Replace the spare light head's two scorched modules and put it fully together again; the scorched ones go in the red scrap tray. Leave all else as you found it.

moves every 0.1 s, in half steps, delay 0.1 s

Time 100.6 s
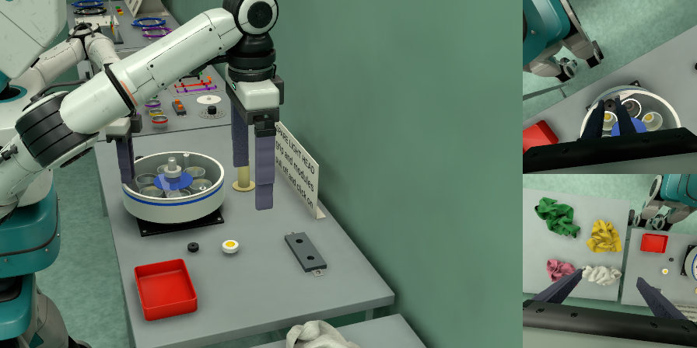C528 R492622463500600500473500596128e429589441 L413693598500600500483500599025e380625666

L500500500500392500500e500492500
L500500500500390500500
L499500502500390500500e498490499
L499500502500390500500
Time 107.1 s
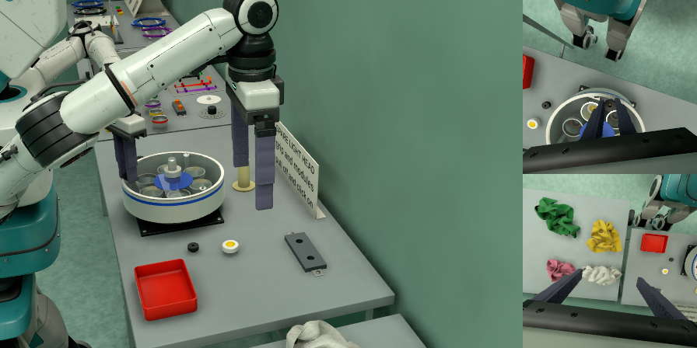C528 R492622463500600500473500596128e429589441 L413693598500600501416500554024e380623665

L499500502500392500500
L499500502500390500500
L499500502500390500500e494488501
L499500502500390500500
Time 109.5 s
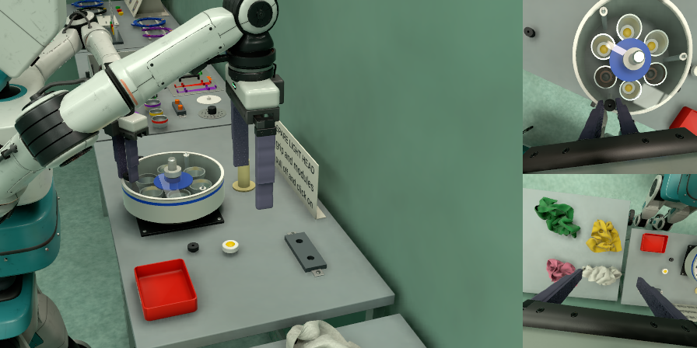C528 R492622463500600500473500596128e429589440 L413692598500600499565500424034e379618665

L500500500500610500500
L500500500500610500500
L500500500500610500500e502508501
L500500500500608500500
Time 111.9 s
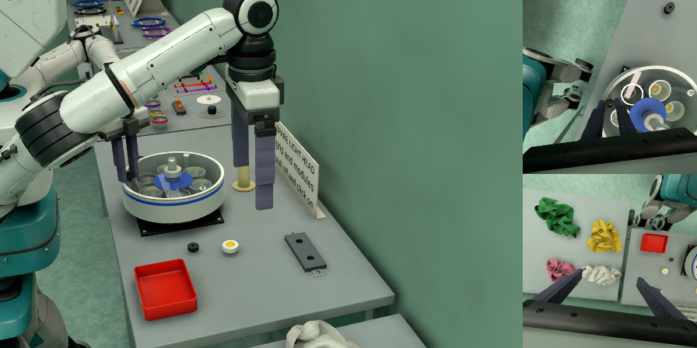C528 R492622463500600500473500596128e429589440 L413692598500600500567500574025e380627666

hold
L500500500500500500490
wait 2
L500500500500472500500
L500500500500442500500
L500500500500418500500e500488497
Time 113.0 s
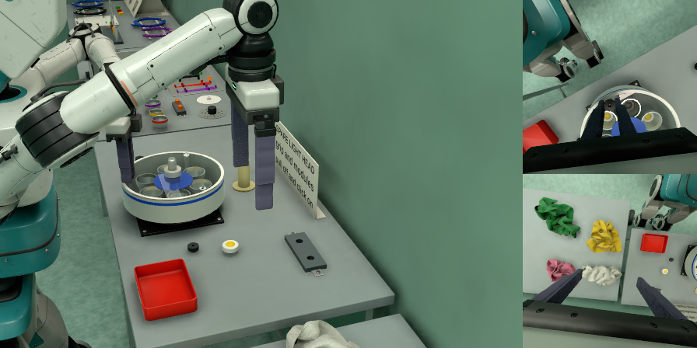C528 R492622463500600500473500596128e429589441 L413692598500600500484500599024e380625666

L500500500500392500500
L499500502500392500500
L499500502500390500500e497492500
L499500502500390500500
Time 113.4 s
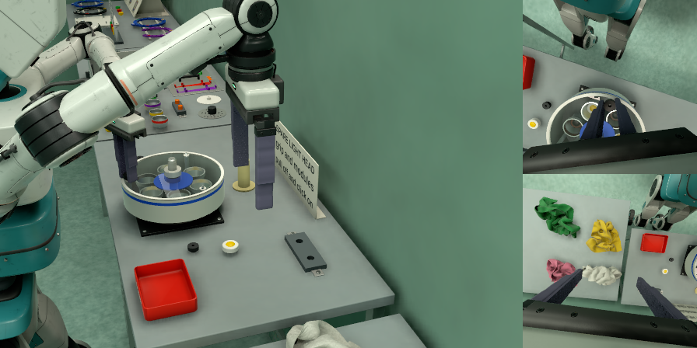C528 R492622463500600500473500596128e429589440 L413692598500600500416500555024e380623666

L499500502500390500500e497492500
L499500502500390500500
L499500502500392500500e496488499
L499500502500392500500
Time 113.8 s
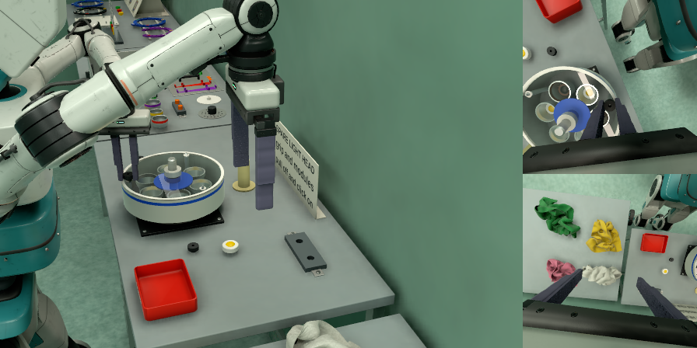C528 R492622463500600500473500596128e429589440 L413692598500600500403500474024e380621665

L499500502500390500500
L499500502500390500500
L499500502500390500500e496488499
L499500502500390500500
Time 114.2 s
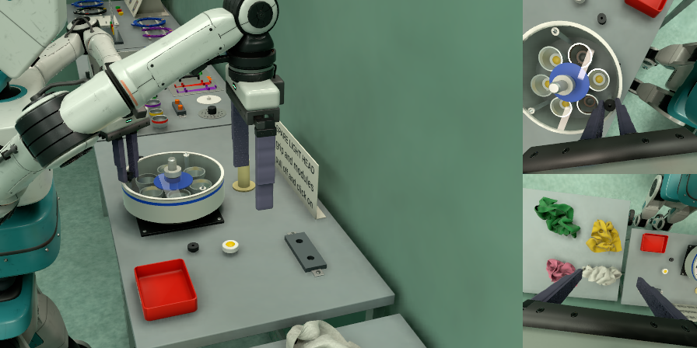C528 R492622463500600500473500596128e429589440 L413692598500600500454500411024e379620665

L499500502500392500500
L499500502500392500500
L500500500500390500500e497484497
L500500500500390500500
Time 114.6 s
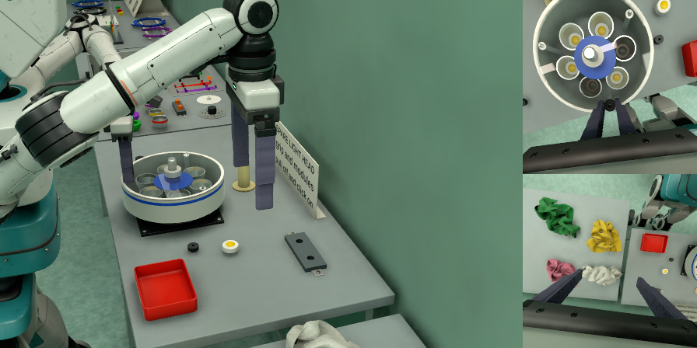C528 R492622463500600500473500596128e429589440 L413692598500600499534500406024e378618665

L500500500500390500500
L500500500500392500500
L500500500500394500500
L500500500500408500500e500488497
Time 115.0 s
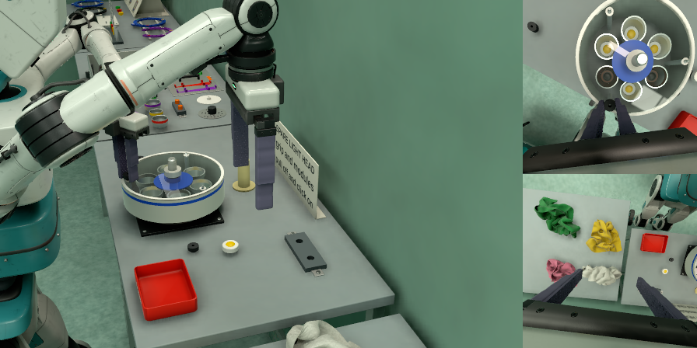C528 R492622463500600500473500596128e429589441 L413692598500600500592500462024e378616665

L500500500500434500510
L500500500500488500500
L500500500500542500500
L500500500500580500500
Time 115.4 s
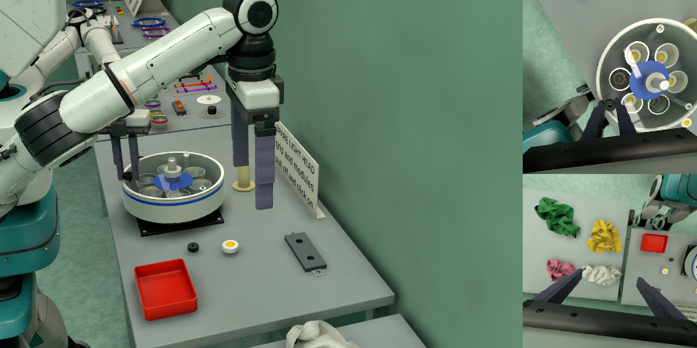C528 R492622463500600500473500596128e429588440 L413692598500600500600500490024e378616665

L500500500500598500500
L500500500500606500500e500502500
L500500500500608500500
L500500500500606500500
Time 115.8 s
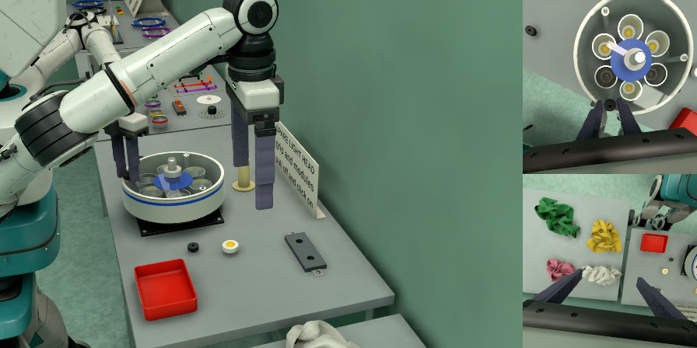C528 R492622463500600500473500596128e429589440 L413692598500600500566500425034e379617665

L500500500500606500500
L500500500500606500500
L500500500500606500500e500504503
L500500500498608499500
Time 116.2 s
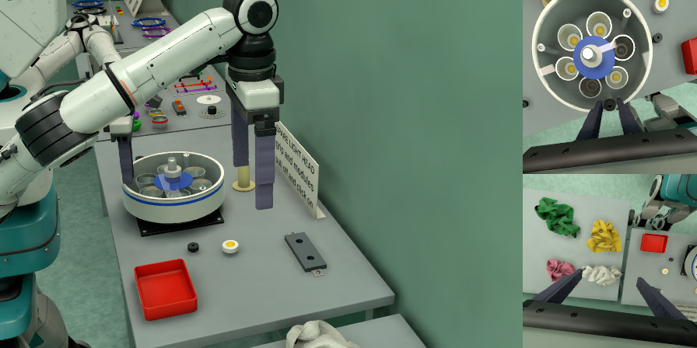C528 R492622463500600500473500596128e429589440 L413692598499600500492500400034e379619665

L500500500498608499500
L500500500500606500500e502506501
L500500500500606500500
L500500500500606500500
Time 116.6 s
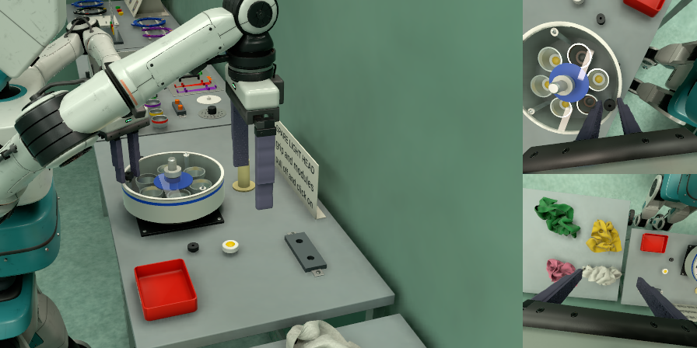C528 R492622463500600500473500596128e429589440 L413692598500600500422500438034e379621665

L499500502500606500500e500504500
L500500500500608500500
L500500500500608500500
L500500500500606500500
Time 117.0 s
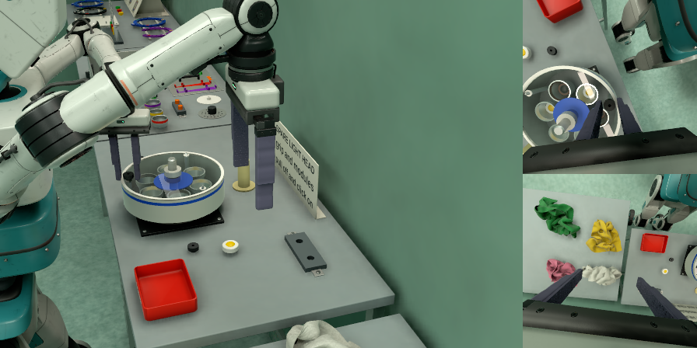C528 R492622463500600500473500596128e429589440 L413692598500600500401500515034e380623666

L500500500500606500500e503506500
L500500500500606500500
L500500500500608500500
L500502500500608500500e500502500
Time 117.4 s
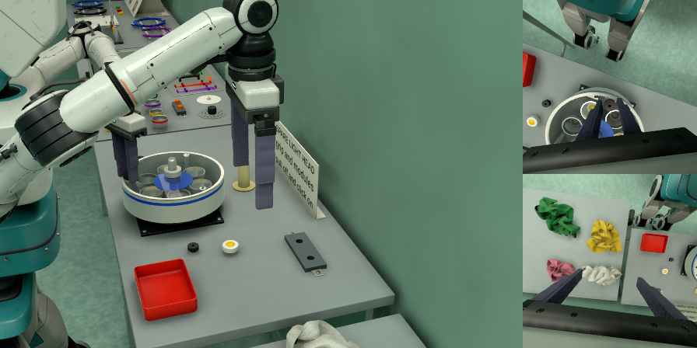C528 R492622463500600500473500596128e429588440 L413692598500600500443500582034e380625666

L500500500500606500500
L500500500500606500500
L500500500500604500483
L500500500501588498500
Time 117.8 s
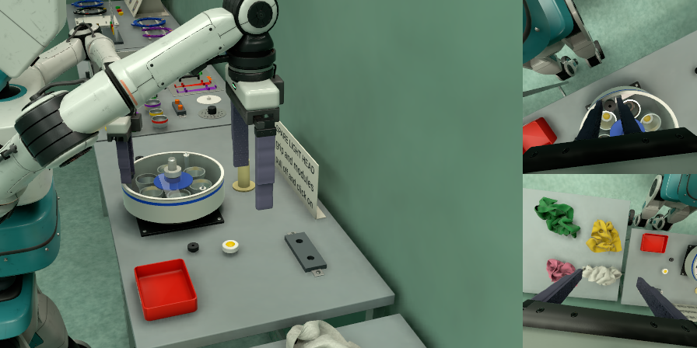C528 R492622463500600500473500596128e429589440 L413692598500600500520500598034e380626666

L500500500501568498500e500498500
L500500500500538500500
L500500500500512500500
hold
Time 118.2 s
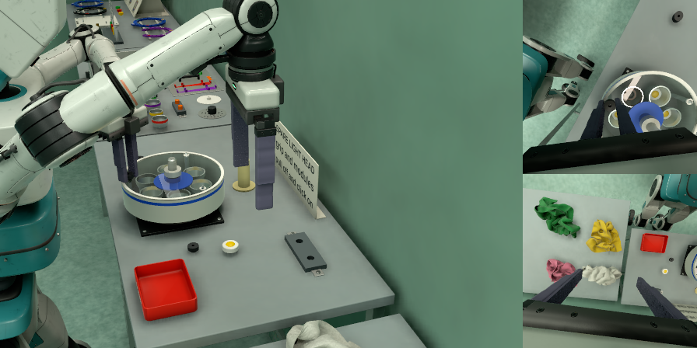C528 R492622463500600500473500596128e429589440 L413692598500600500558500581025e380626666

L500500500500500500490
hold
hold
L500500500500472500500
L500500500500444500500
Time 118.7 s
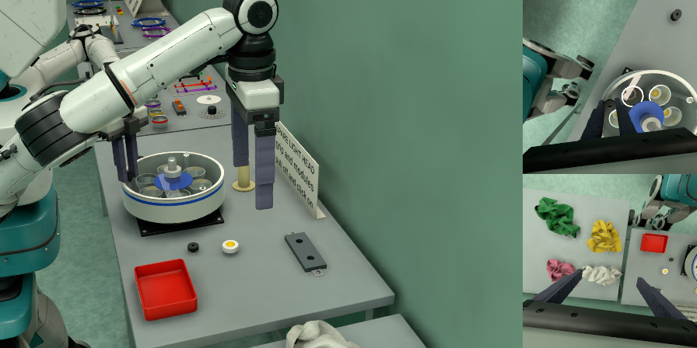C528 R492622463500600500473500596128e429589440 L413692598501600500552500586025e380626666

L500500500500420500500
L500500500500402500500e501492498
L500500500500396500500
L500500500500394500500
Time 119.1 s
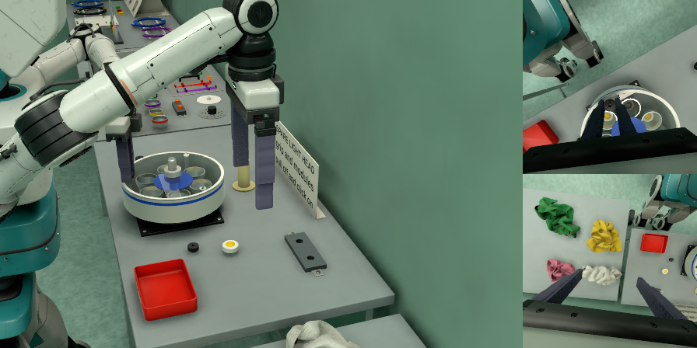C528 R492622463500600500473500596128e429588440 L413692598500600500485500599025e380625666

L500500500500394500500e498490499
L500500500500394500500
L499500502500394500500
L499500502500394500500e497492500
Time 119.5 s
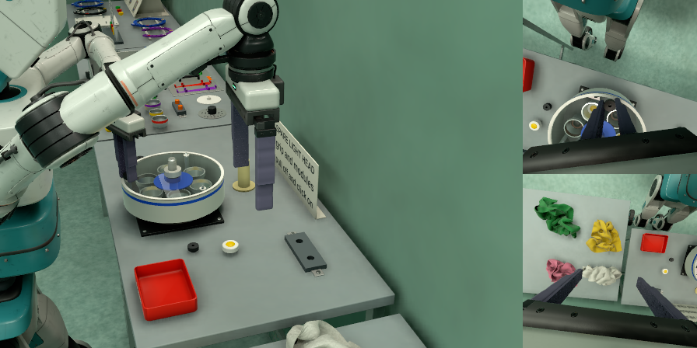C528 R492622463500600500473500596128e429589441 L413692598500600500418500557025e380624666

L499500502500394500500
L499500502500394500500
L499500502500394500500e497490500
L499500502500394500500
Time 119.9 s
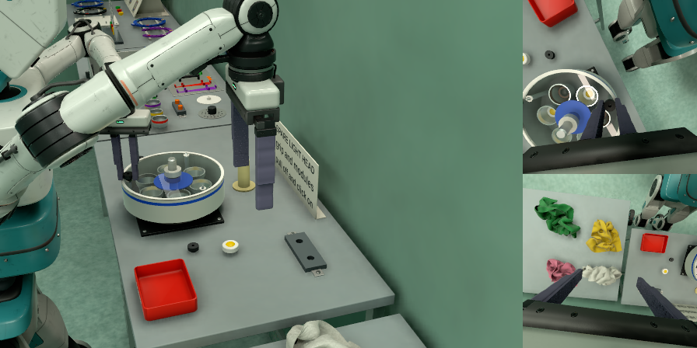C528 R492622463500600500473500596128e429589440 L413692598500600500402500480025e380622665

L499500502500394500500
L499500502500394500500e494490501
L499500502500394500500
L499500502500394500500
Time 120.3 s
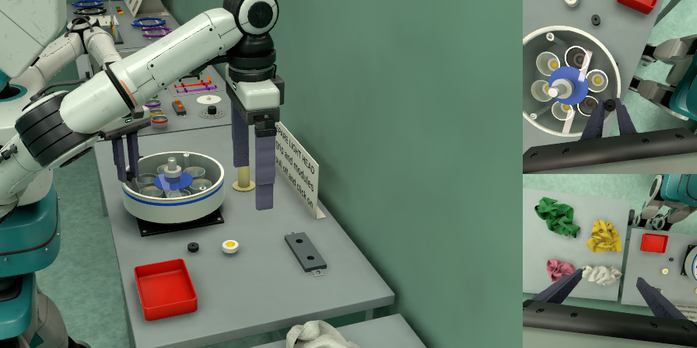C528 R492622463500600500473500596128e429589440 L413692598500600500446500416025e379620665

L499500502500394500500
L499500502500394500500e496488499
L499500502500394500500
L499500502500394500500
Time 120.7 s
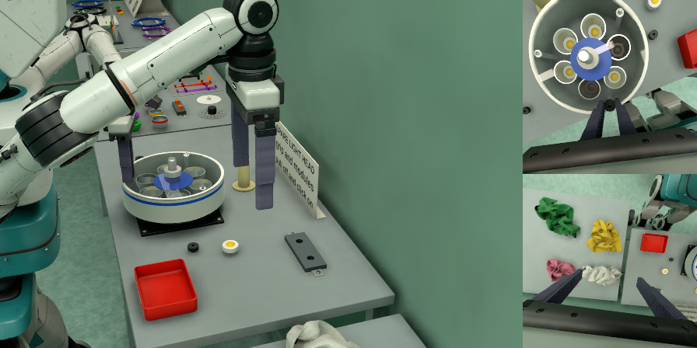C528 R492622463500600500473500596128e429589440 L413692598500600499524500403025e379618665

L499498502500394500500
L498498499500394500500e498484496
L498496499500394500500
L500494500500398500500
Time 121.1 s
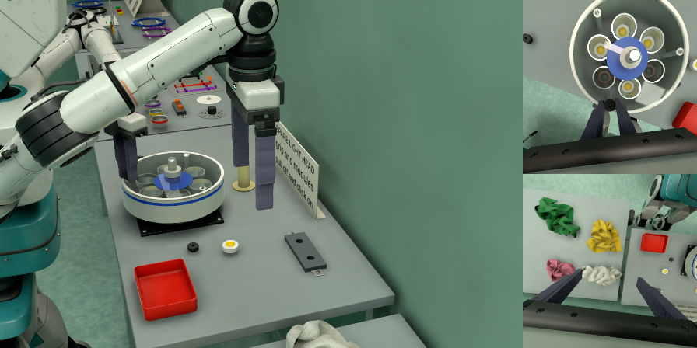C528 R492622463500600500473500596128e429589440 L413692598500600499587499450025e378616665

L500494500500414500500
L500496500500432500500
L500498500500462500500
hold
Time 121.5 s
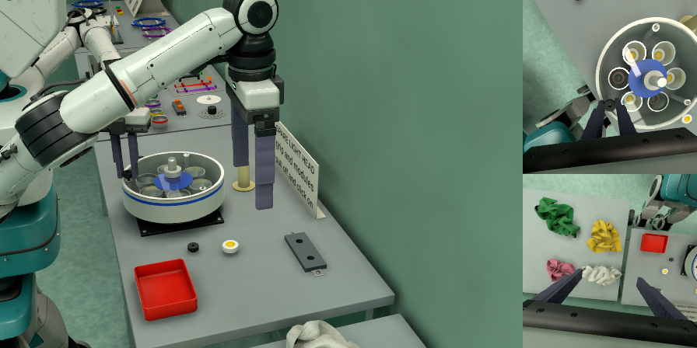C528 R492622463500600500473500596128e429589440 L413691598501600500600499499025e378615665

hold
L500492500
L498480496500502500500
L498472477500512500500
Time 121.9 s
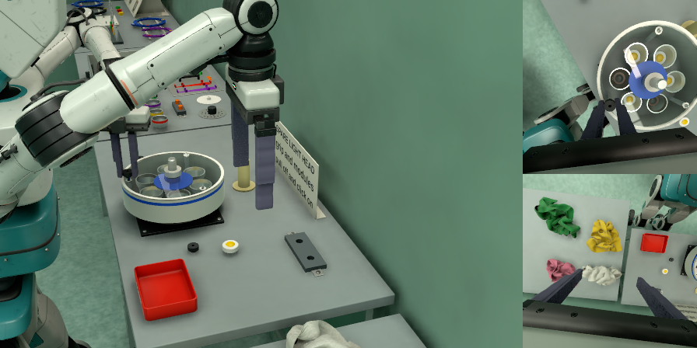C528 R492622463500600500473500596128e429589440 L413689598501600500600499499025e377614664

L497472453502526501500e540470473
L500484428502544501500e566466453
L505502409500560500500e586474436
L514522403497568500500
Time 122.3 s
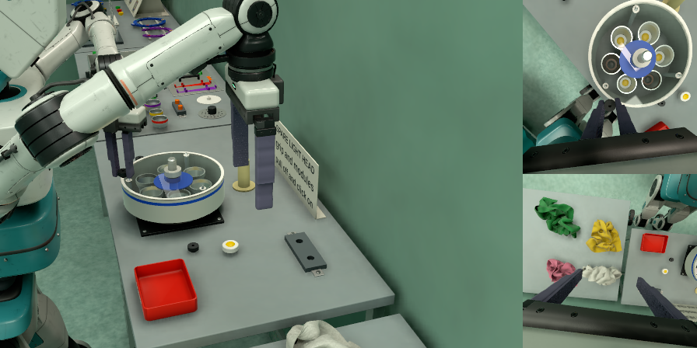C528 R492622463500600500473500596128e429589440 L413686583500600501594500467025e391608654

L526534408497572500500
L535548415497574500500
L543558424498576499500
L545570438498576499500
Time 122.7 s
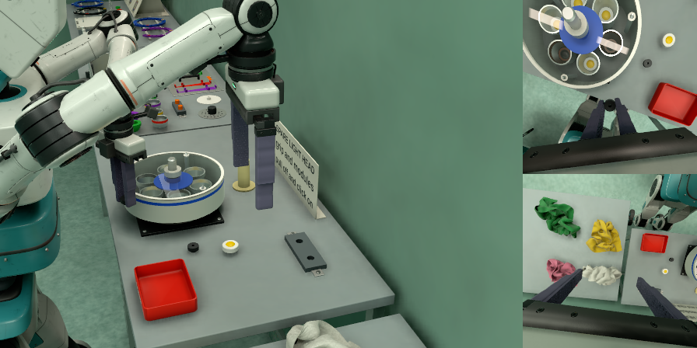C528 R492622463500600500473500596128e429589440 L420695564499600501562501422025e410613637

L542578452498572499500
L534578468497562497500
L522572482497550497500
L512560492498532499500e511530486
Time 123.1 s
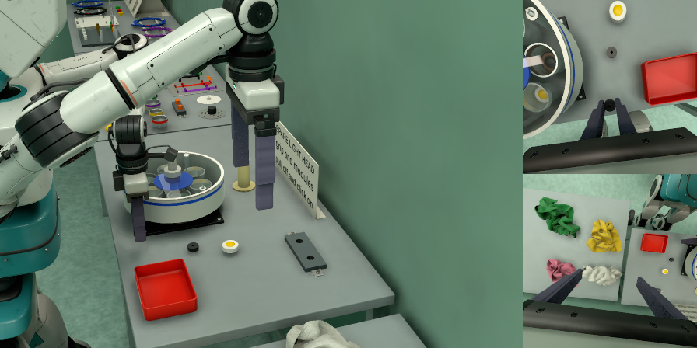C528 R492622463500600500473500596128e429589440 L427712556500600500519500402025e418625629

L504546498500514500500
L502530501
L502518501498502499515
L502508501
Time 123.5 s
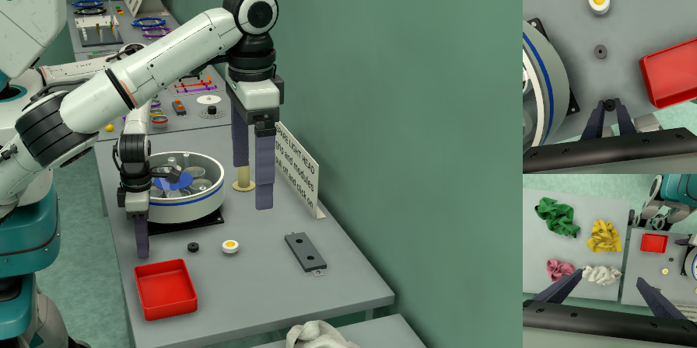C528 R492622463500600500473500596128e429589440 L427719556500600499512499401025e419628627

hold
hold
hold
hold
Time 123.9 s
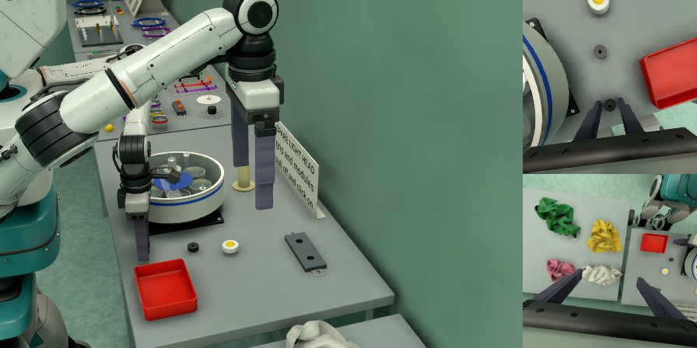C528 R492622463500600500473500596128e429589440 L427720556500600499512499401040e419629627

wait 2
L500490500
L500478500
L500460500
L500444500
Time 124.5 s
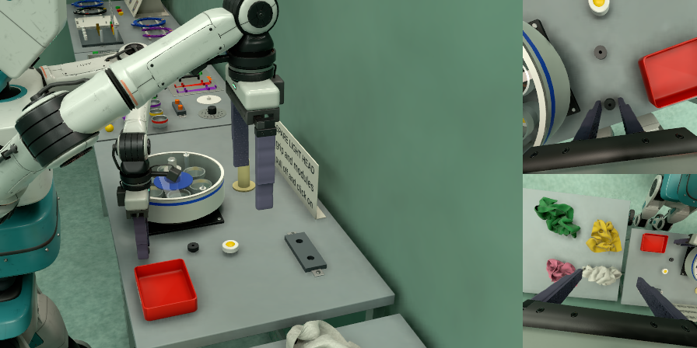C528 R492622463500600500473500596128e429589441 L427716556500600499512499401040e418626628

L500424503
L502408510502500501522
L506404528
L511412547
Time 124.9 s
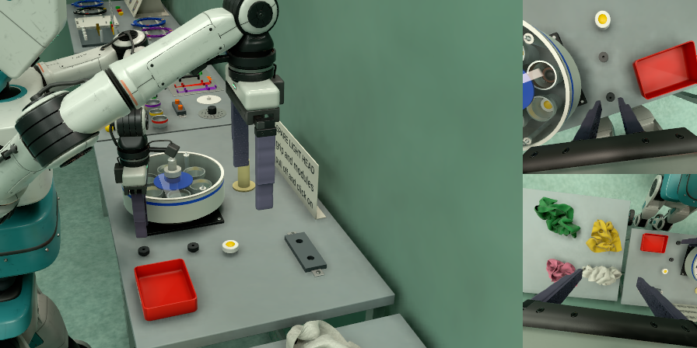C528 R492622463500600500473500596128e429589441 L428698558500600500512500401040e414616632

L516426567
L520440580
L521454592
L522468597
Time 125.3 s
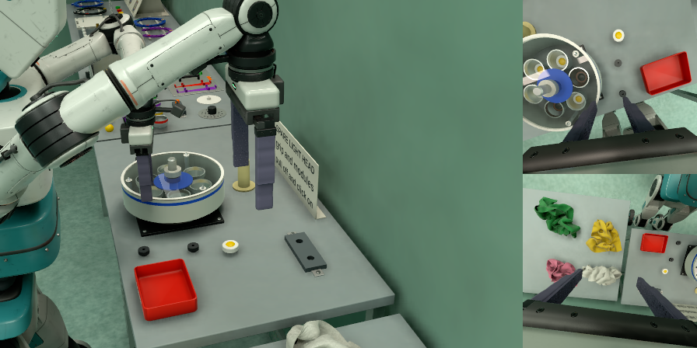C528 R492622463500600500473500596128e429589440 L431683573500600499512499401062e403613646

L525480600e442500556
L525488600e445506548
L521498594
L519508585
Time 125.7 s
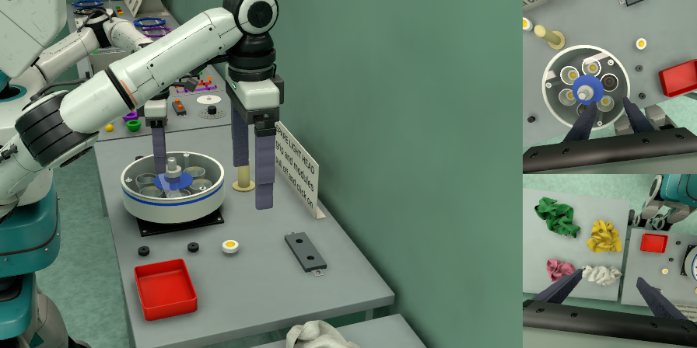C528 R492622463500600500473500596128e429589440 L437678595500600499512499401062e391615657

L515520561
L508528535
L503528515
L502522504
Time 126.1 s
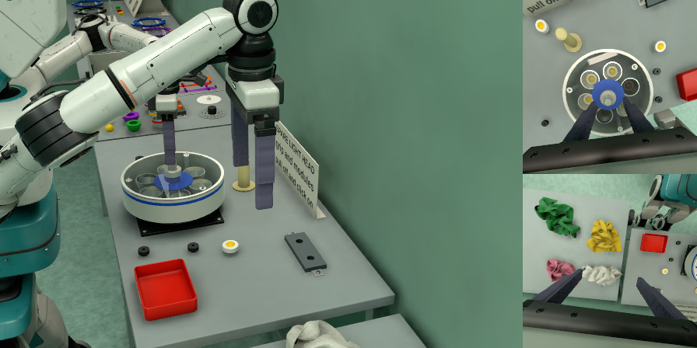C528 R492622463500600500473500596128e429589440 L439683607499600499512499401062e387619661

L502514501
hold
hold
hold
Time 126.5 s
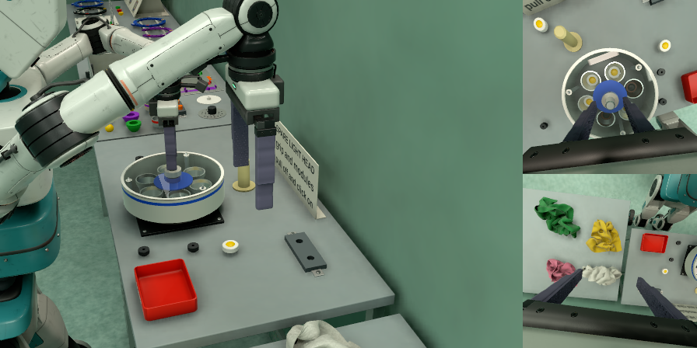C528 R492622463500600500473500596128e429589441 L439686607500600500512500401062e387619661

L500508497
L501518498501498498500
L500526500
L500530500
L500524500
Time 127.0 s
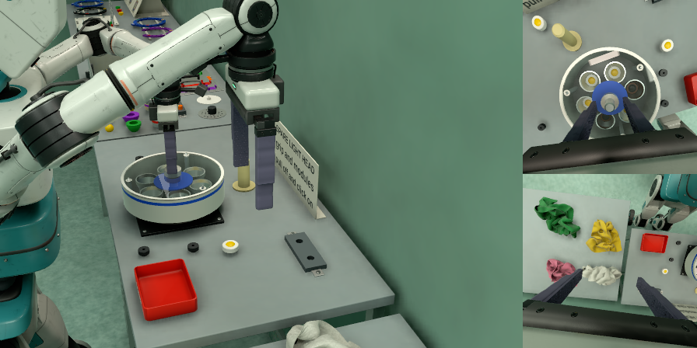C528 R492622463500600500473500596128e429589441 L439690607500600500513500401062e388622661

L500514500
L500506500
hold
hold
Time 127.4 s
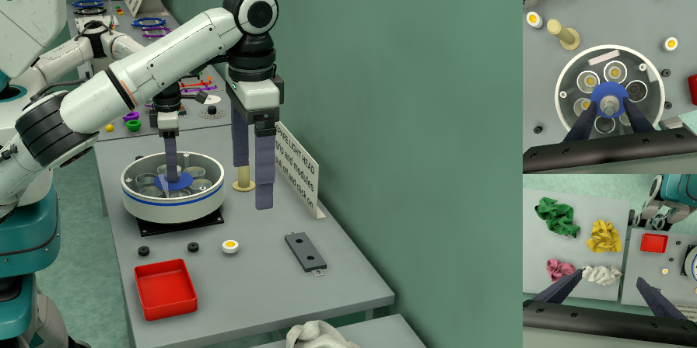C528 R492622463500600500473500596128e429589441 L439693607500600500513500401062e388622661

L500500500500500500470
hold
L500502500
hold
hold
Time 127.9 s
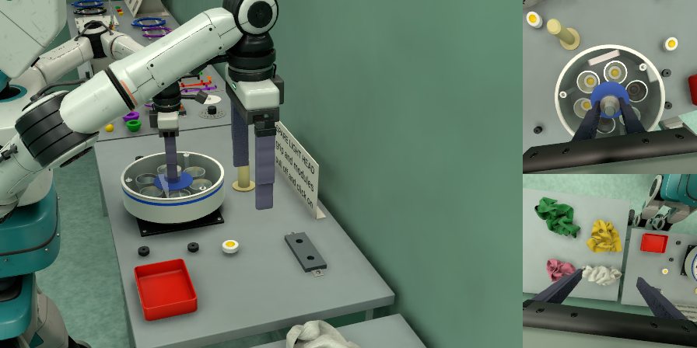C528 R492622463500600500473500596128e429589441 L439693607500600500513500401043e388623661

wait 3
L500492500
L500480500
L501464498
L501452498e498476496
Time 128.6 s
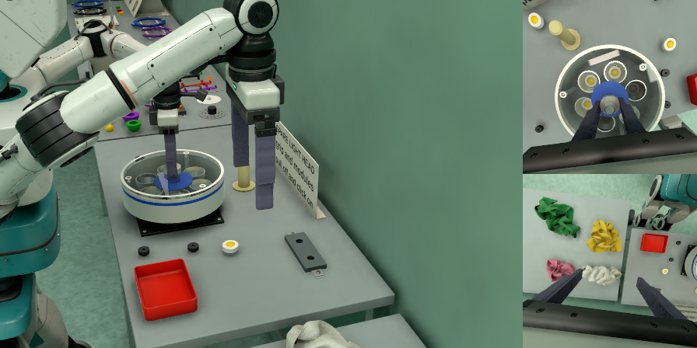C528 R492622463500600500473500596128e429589441 L439689607500600500513500401043e388621661

L502442501e495470496
L501440506
L504452524
L508466548
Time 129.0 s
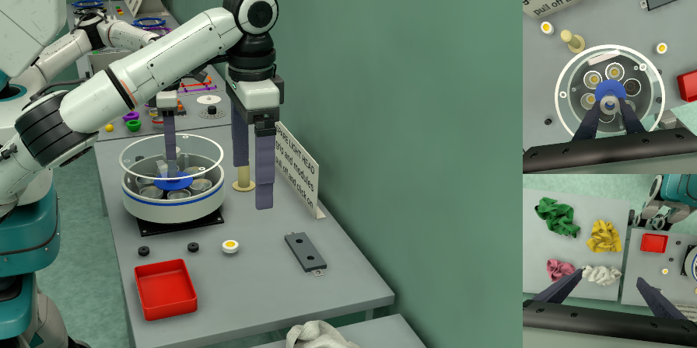C528 R492622463500600500473500596128e429589440 L440677609500600500512500401043e386616661

L509480574
L513488593
L515494602500500500500
L517500603
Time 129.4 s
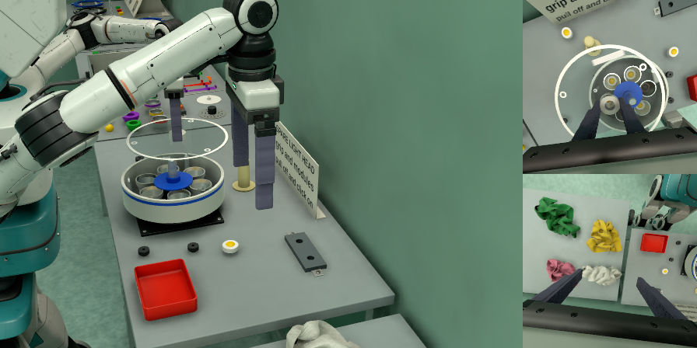C528 R492622463500600500473500596128e429589440 L443674628500600499512499401043e378618665

L515506605
L515512605e480508509
L515520602e484510507
L515526599e491512505
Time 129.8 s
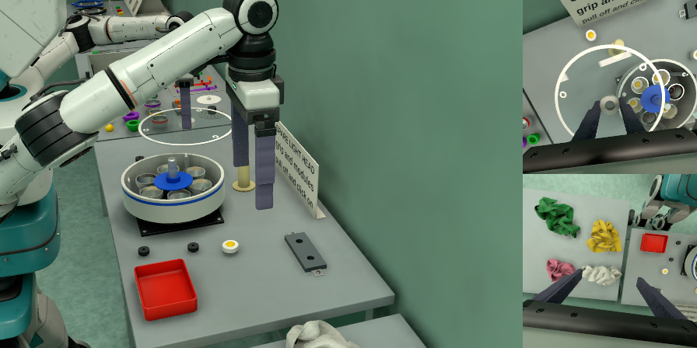C528 R492622463500600500473500596128e429589440 L446677651500600499512499401043e374621668

L514536597e497514503
L515542592e504516501
L513556585e510520500
L512568574
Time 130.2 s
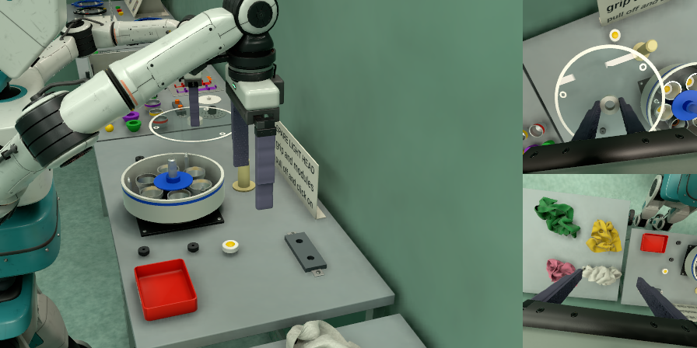C528 R492622463500600500473500596128e429589441 L449687672500600499512499401043e374625668

L512582556
L508592538
L503588518
L502576504
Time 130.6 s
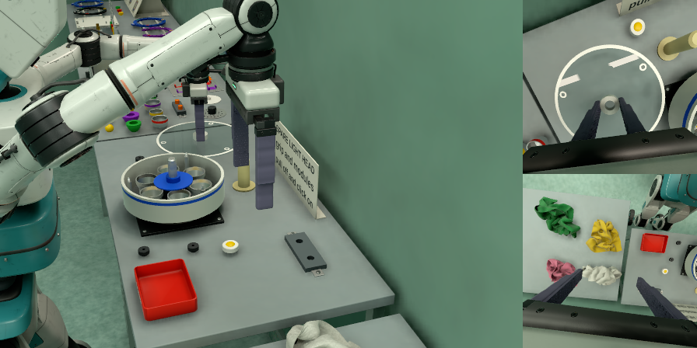C528 R492622463500600500473500596128e429589440 L451707681500600500512500401043e377632668

L501558498
L501542498
L501528498
L501518498500500500519
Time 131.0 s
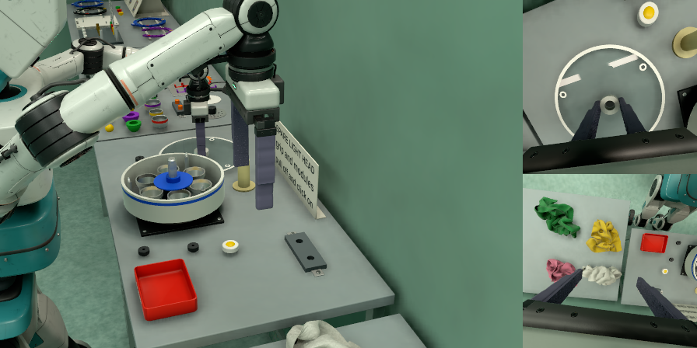C528 R492622463500600500473500596128e429589440 L451717681500600500512500401043e378636667

L500508497
hold
L500500500
hold
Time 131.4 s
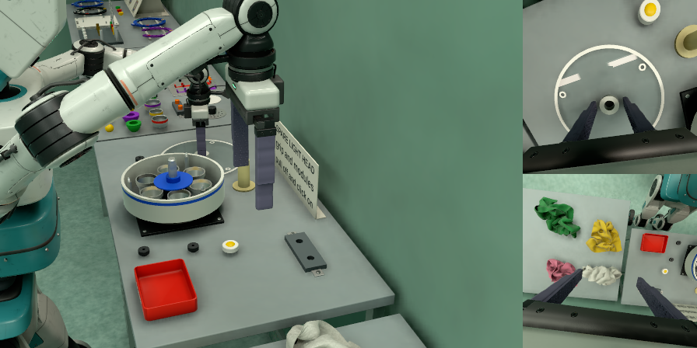C528 R492622463500600500473500596128e429589440 L451718681500600500513500401062e378637667

hold
hold
L500490500
L498476499500500500492
L499456492
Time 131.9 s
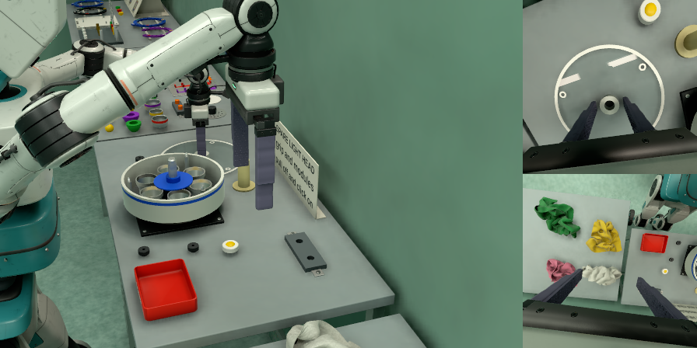C528 R492622463500600500473500596128e429589440 L451717681500600500512500401062e378636668

L496442479
L494434454
L489432432e481468505
L487434415e485468503
